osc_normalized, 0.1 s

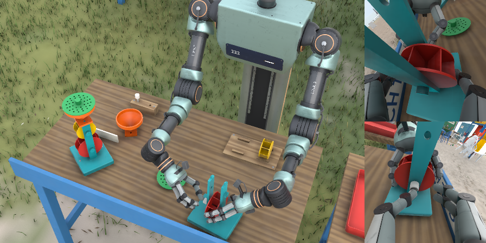R 647 16 853, 24 86 -45, 94 -9 34, 32, tips 0 -25 145, 12 24 147, -12 24 147. L 636 85 832, 27 -79 -54, -90 -2 -43, 111, tips 0 64 145, 12 -64 147, -12 -64 147. Base. Camera 1436 380 2153, -61 -32 -72, -46 89 -1

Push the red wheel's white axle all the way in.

[-0.018, -0.007, 0.009, 0.000, 0.000, 0.000, 0.45, 0.000, 0.000, 0.000, 0.000, 0.000, 0.000, 0.000, 0.006, 0.000, -0.026, 0.065, 0.039, 0.000, 0.000, 0.000, -0.65, 0.000, 0.000, 0.000, 0.000, 0.012, 0.000, 0.000, 0.013, 0.000, 0.000, 0.000, 0.000]
